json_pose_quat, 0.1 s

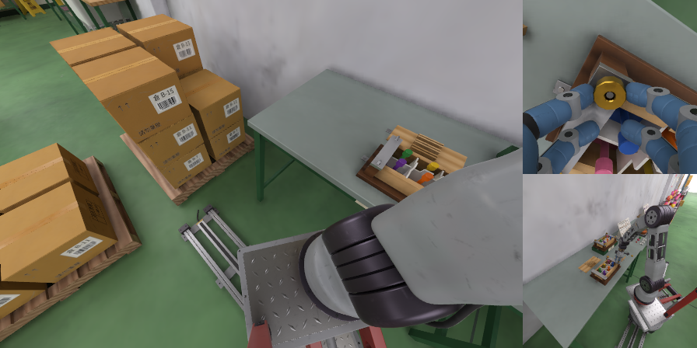R 349 -406 98, 11 -5 -99, 42 91 0, 23, tips 18 -19 147, 18 20 147, -18 17 147, -18 -18 146. Base. Camera 292 175 519, 54 -12 -83, -21 -98 0
{"arm": {"position": [0.349, -0.406, 0.098], "rotation": [0.060, 0.216, 0.975, -0.012], "gripper": 0.023, "thumb": [0.018, -0.019, 0.147], "index": [0.018, 0.020, 0.147], "middle": [-0.018, 0.017, 0.147], "ring": [-0.018, -0.018, 0.146]}, "base": [0.000, 0.000, 0.000]}

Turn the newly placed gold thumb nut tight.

{"arm": {"position": [0.349, -0.407, 0.098], "rotation": [0.059, 0.262, 0.963, -0.015], "gripper": 0.006, "thumb": [0.018, -0.006, 0.141], "index": [0.018, -0.002, 0.138], "middle": [-0.018, -0.002, 0.139], "ring": [-0.018, 0.000, 0.138]}}
